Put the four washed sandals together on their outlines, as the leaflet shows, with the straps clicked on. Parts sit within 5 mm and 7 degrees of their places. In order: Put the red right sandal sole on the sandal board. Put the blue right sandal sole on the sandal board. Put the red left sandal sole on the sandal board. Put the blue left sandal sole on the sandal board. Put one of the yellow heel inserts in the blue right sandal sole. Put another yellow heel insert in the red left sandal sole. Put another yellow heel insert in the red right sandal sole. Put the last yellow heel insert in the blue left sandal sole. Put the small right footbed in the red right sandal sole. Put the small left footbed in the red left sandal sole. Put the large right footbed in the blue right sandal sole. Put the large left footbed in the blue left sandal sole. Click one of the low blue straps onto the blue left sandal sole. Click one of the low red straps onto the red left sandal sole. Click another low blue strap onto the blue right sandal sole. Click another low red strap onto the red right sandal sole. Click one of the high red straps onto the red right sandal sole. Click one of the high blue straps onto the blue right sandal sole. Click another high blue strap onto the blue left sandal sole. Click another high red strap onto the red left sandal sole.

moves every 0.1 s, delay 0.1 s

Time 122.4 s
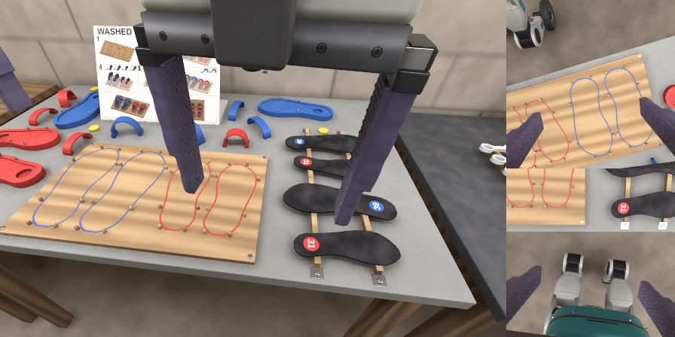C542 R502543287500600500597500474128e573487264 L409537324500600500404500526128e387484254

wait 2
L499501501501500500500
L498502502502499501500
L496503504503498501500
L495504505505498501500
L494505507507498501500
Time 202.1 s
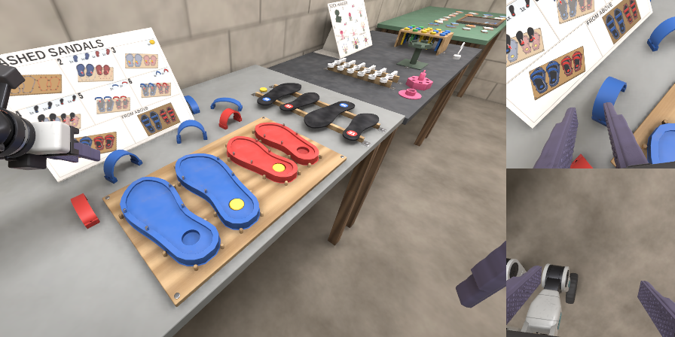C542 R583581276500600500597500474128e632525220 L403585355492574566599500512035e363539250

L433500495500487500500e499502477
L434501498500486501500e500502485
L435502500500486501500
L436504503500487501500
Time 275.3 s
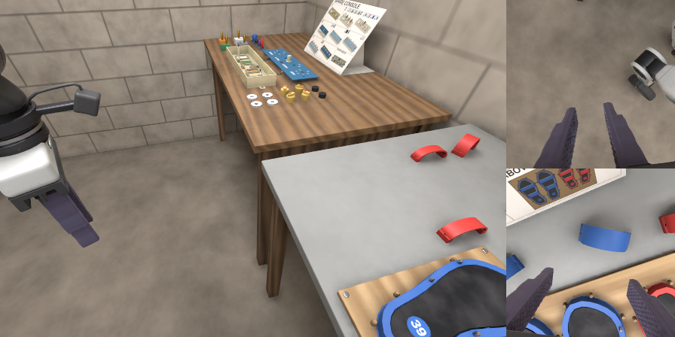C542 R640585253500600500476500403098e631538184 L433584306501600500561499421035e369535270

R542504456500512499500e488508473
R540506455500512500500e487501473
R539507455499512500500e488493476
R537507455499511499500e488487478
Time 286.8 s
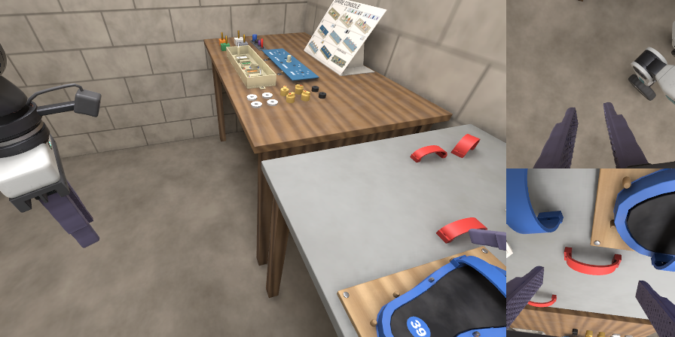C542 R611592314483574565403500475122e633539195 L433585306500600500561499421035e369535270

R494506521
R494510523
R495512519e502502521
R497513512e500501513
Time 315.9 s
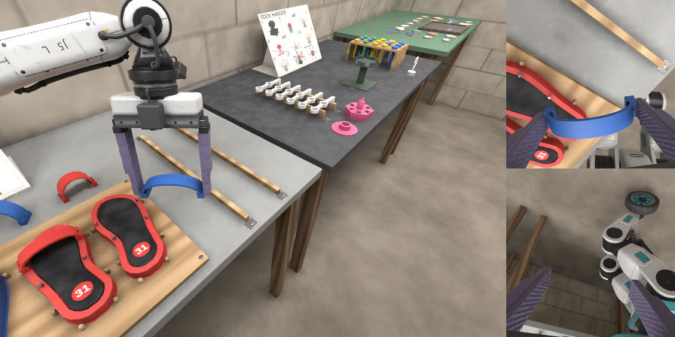C542 R640587227443579522463500407103e620528164 L462583327500596474600500500115e400529305

B442501488
B448501489
B457500491
B467500494
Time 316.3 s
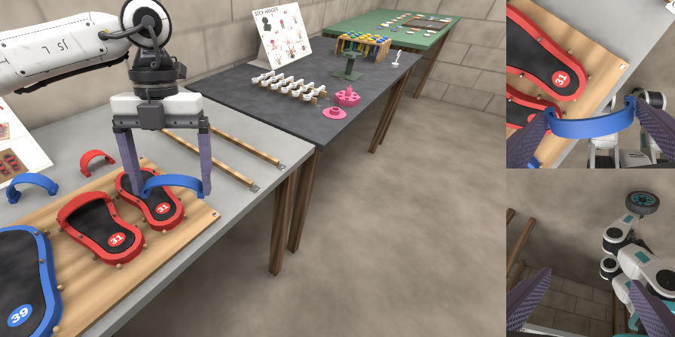C541 R640587227443579523463500407103e620528164 L462583327500597474600500500115e400529305

B478500496
B489500498
B492500505
B482500517
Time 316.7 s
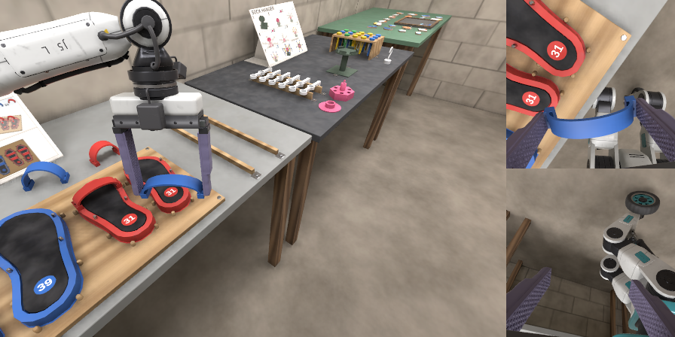C541 R640587227443579523463500407103e620528164 L462583327500597474600500500115e400529305

B466499532
R499499498 B453498543
L498499498 B447498549
R500500501 B448498548
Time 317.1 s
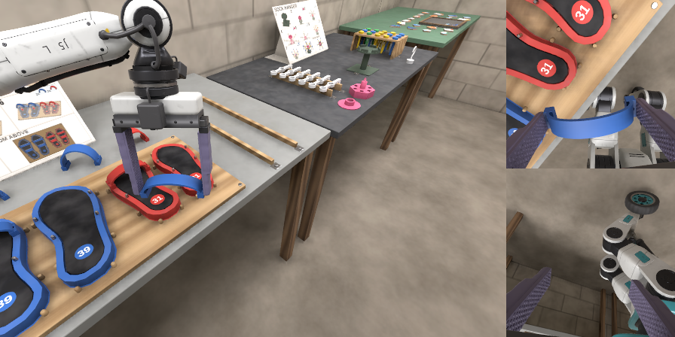C542 R640587227443579522463500407103e620528164 L462583327500596474600500500115e400529305

B455498542
B468499530
R501501500 L502500501 B485500515
R501501500 L502501502 B501500508
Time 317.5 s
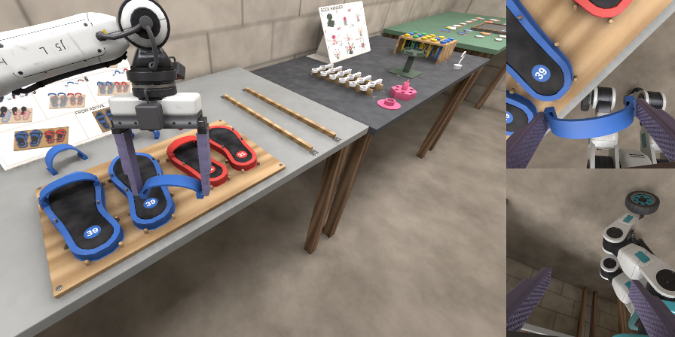C541 R640587227443579522463500407103e621528165 L462583327500597474600500500115e399530305

B514500513
B525500526
R500500502 B535501539
R500500503 L499501501 B544502551
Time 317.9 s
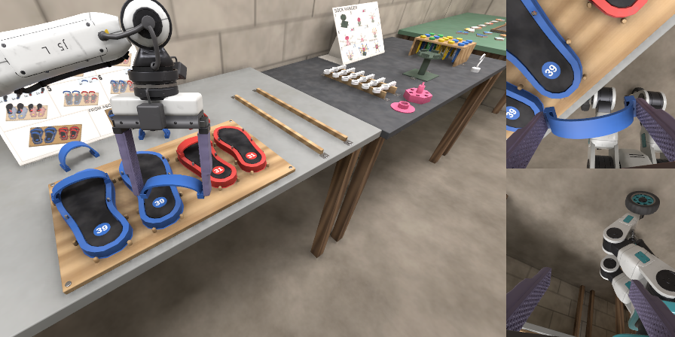C541 R640587227443579523463500407103e620528165 L462583327500597474600500500115e400529305

B551503560
B557504567
R499500501 B562504572
L499500501 B564504575
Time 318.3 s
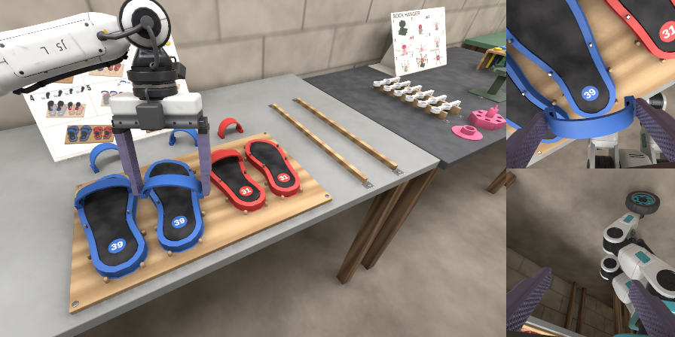C541 R640587227443579523463500407103e620528165 L462583327500597474600500500115e399529305

B565505576
B563505574
B560504570
B554503563
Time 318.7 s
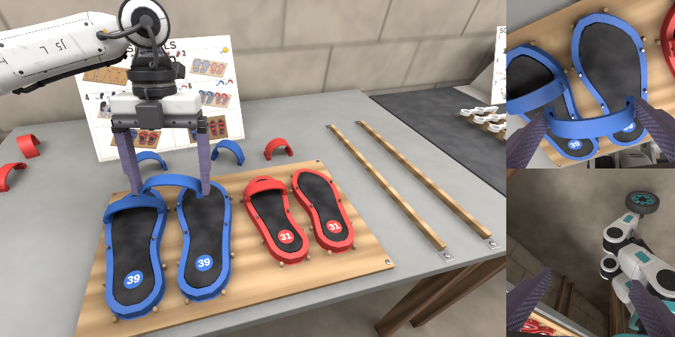C542 R640587227443579522464500407103e620528164 L462583327500597474600500500115e399529304

B547503555
L500500499 B538502545
R500499498 B528501533
L501499499 B518500521
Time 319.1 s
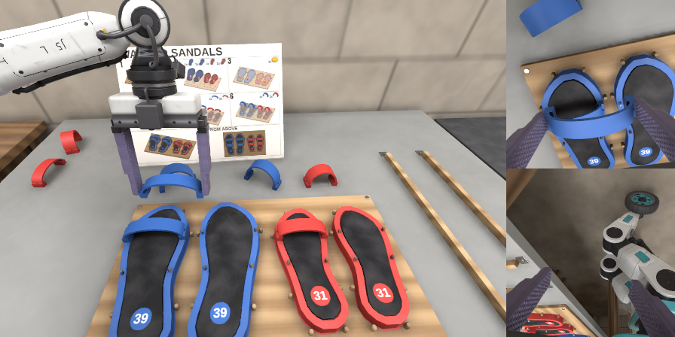C542 R640587227443579522464499407103e621528164 L462584327500596474600500500115e399529304

hold
R500500498
hold
hold
